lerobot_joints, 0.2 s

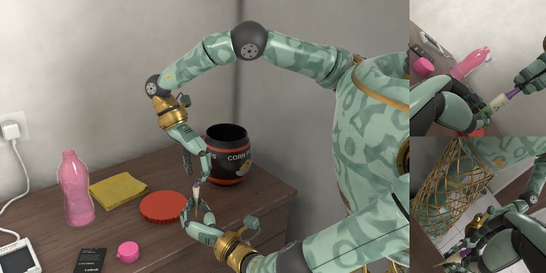R joints 116 -7 -18 65 -140 88 23, 391 -148 154, 0 0 -100, -72 70 0, 23, tips 12 22 105, 18 57 106, 3 57 105. L joints 47 -3 57 55 -74 61 67, 392 -145 79, 14 -97 17, -99 -14 5, 3, tips 12 -31 105, 18 -46 105, 3 -47 105. Torso joints 542. Camera 363 538 599, 1 -89 -46, -100 -1 0
{"right_j1.pos": 115.6, "right_j2.pos": -7.2, "right_j3.pos": -17.5, "right_j4.pos": 64.9, "right_j5.pos": -140.0, "right_j6.pos": 87.6, "right_j7.pos": 23.0, "right_grip.pos": 28, "right_thumb_x.pos": 12.4, "right_thumb_y.pos": 21.9, "right_thumb_z.pos": 104.9, "right_index_x.pos": 18.0, "right_index_y.pos": 56.8, "right_index_z.pos": 105.8, "right_middle_x.pos": 3.2, "right_middle_y.pos": 57.2, "right_middle_z.pos": 105.2, "left_j1.pos": 47.2, "left_j2.pos": -3.2, "left_j3.pos": 57.4, "left_j4.pos": 54.7, "left_j5.pos": -73.9, "left_j6.pos": 60.6, "left_j7.pos": 67.3, "left_grip.pos": 4, "left_thumb_x.pos": 11.8, "left_thumb_y.pos": -30.7, "left_thumb_z.pos": 104.5, "left_index_x.pos": 17.7, "left_index_y.pos": -46.2, "left_index_z.pos": 105.1, "left_middle_x.pos": 3.3, "left_middle_y.pos": -46.5, "left_middle_z.pos": 105.0, "t1.pos": 542.2}

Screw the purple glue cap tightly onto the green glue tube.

{"right_j1.pos": 114.4, "right_j2.pos": -7.0, "right_j3.pos": -17.6, "right_j4.pos": 64.6, "right_j5.pos": -139.8, "right_j6.pos": 86.8, "right_j7.pos": 22.6, "right_grip.pos": 28, "right_thumb_x.pos": 12.4, "right_thumb_y.pos": 21.8, "right_thumb_z.pos": 104.9, "right_index_x.pos": 18.1, "right_index_y.pos": 56.7, "right_index_z.pos": 105.8, "right_middle_x.pos": 3.0, "right_middle_y.pos": 57.1, "right_middle_z.pos": 105.2, "left_j1.pos": 47.2, "left_j2.pos": -3.2, "left_j3.pos": 57.4, "left_j4.pos": 54.7, "left_j5.pos": -73.9, "left_j6.pos": 60.6, "left_j7.pos": 67.3, "left_grip.pos": 0, "left_thumb_x.pos": 12.7, "left_thumb_y.pos": -39.3, "left_thumb_z.pos": 101.8, "left_index_x.pos": 17.1, "left_index_y.pos": -39.3, "left_index_z.pos": 102.7, "left_middle_x.pos": 3.6, "left_middle_y.pos": -43.8, "left_middle_z.pos": 103.9, "t1.pos": 542.2}
